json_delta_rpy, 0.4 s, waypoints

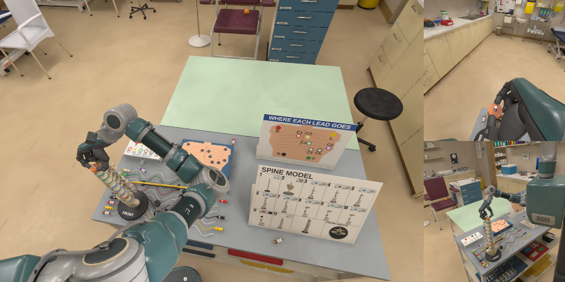R 422 13 363, -45 23 -86, 43 90 2, 12, tips 18 27 107, 17 64 108, 6 45 65, -10 42 58, -21 41 52. Base. Camera 20 -324 969, 57 -8 -82, -20 -98 -5

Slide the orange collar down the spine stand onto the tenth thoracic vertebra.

{"arm": {"position": {"x": -0.2, "y": 0.4, "z": -2.3}, "grip": 0.00, "thumb": {"thumb_x": -0.3, "thumb_y": 1.7, "thumb_z": -1.2}, "index": {"index_x": 0.7, "index_y": -5.0, "index_z": -2.1}, "middle": {"middle_x": 0.0, "middle_y": 0.0, "middle_z": 0.1}, "ring": {"ring_x": -0.1, "ring_y": 0.1, "ring_z": -0.4}, "little": {"little_x": 0.4, "little_y": 0.0, "little_z": -0.1}}}
